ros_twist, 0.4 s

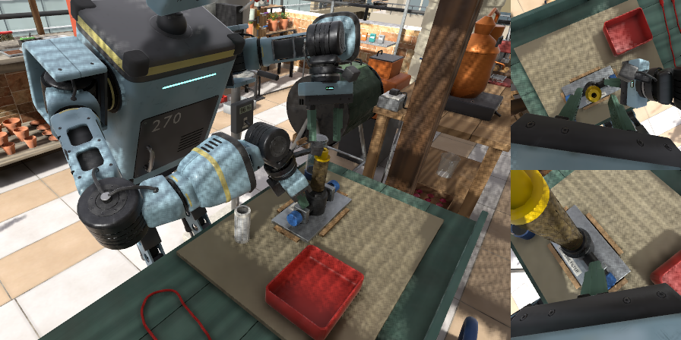R 495 40 78, 24 44 -86, 89 -45 1, 0. L 494 101 232, 27 -20 -94, -61 -79 0, 47. Base. Camera 806 -527 566, -53 65 -53, 76 65 4

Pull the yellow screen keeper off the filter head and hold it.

right_twist: {linear: {x: 0.000, y: 0.000, z: 0.000}, angular: {x: 0.00, y: 0.00, z: 0.00}}
right_gripper: {position: 0.000}
left_twist: {linear: {x: 0.001, y: 0.000, z: -0.070}, angular: {x: 0.00, y: 0.00, z: 0.00}}
left_gripper: {position: 0.042}
cmd_vel: {linear: {x: 0.000, y: 0.000}, angular: {z: 0.000}}
